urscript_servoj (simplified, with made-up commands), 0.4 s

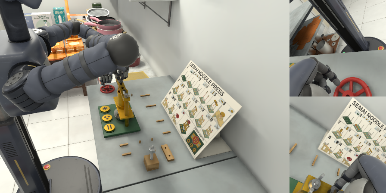R joints 115 16 -102 124 74 -89 118, 422 -5 215, 1 1 -100, 99 -17 1, 0, tips 14 42 124, 17 50 125, 6 45 63, -11 42 56, -22 42 51. L joints 84 59 -102 101 120 -83 -107, 392 257 53, 0 0 -100, 80 61 0, 23, tips 15 -21 124, 15 -73 125, 6 -43 74, -10 -41 66, -21 -39 60. Torso joints 639. Base. Camera 224 -850 726, 29 76 -57, 94 -34 4
right: servoj([2.0098, 0.2854, -1.7817, 2.1717, 1.2834, -1.5579, 2.0623])
right: rq_move(255)
right: set_thumb([0.014, 0.042, 0.124])
right: set_index([0.017, 0.050, 0.125])
right: set_middle([0.006, 0.045, 0.063])
right: set_ring([-0.011, 0.042, 0.056])
right: set_little([-0.022, 0.042, 0.051])
left: servoj([1.4622, 1.0269, -1.7760, 1.7609, 2.0986, -1.4469, -1.8688])
left: rq_move(195)
left: set_thumb([0.015, -0.021, 0.124])
left: set_index([0.015, -0.073, 0.125])
left: set_middle([0.006, -0.043, 0.074])
left: set_ring([-0.010, -0.041, 0.066])
left: set_little([-0.021, -0.039, 0.060])
set_torso([0.639])
set_base([0.000, 0.000, 0.0000])

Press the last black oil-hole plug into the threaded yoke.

right: servoj([2.0090, 0.2854, -1.7821, 2.1708, 1.2815, -1.5580, 2.0618])
right: set_thumb([0.019, 0.071, 0.110])
right: set_index([0.023, 0.021, 0.109])
right: set_ring([-0.011, 0.043, 0.056])
left: servoj([1.4627, 1.0259, -1.7757, 1.7585, 2.0998, -1.4485, -1.8694])
left: set_middle([0.006, -0.044, 0.074])
left: set_ring([-0.010, -0.040, 0.065])
left: set_little([-0.021, -0.039, 0.059])
set_base([0.000, 0.000, 0.0002])
